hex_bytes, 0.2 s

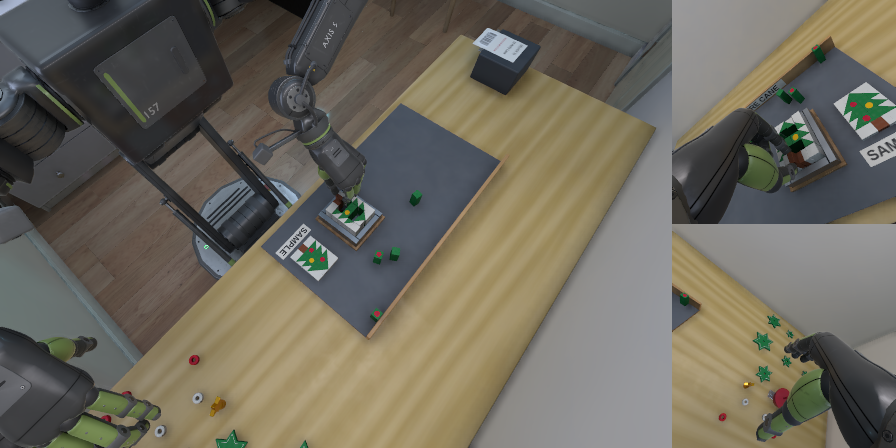R -267 398 -16, 0 100 0, 77 0 -64, 96, tips 15 -12 123, 21 106 124, 4 106 125, -13 107 122, -28 104 102. L -13 598 326, 2 100 1, -78 1 63, 5, tips 15 -32 124, 16 -59 126, 7 -44 69, -10 -41 61, -22 -40 55. Base. Camera 672, -4 92 40, 100 4 0

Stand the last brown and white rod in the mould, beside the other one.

7F980180280080080000080080080080080080080080080080080080080080080080680B86F7F180B800FFF800800800800800800800800800800800800800800800800800800
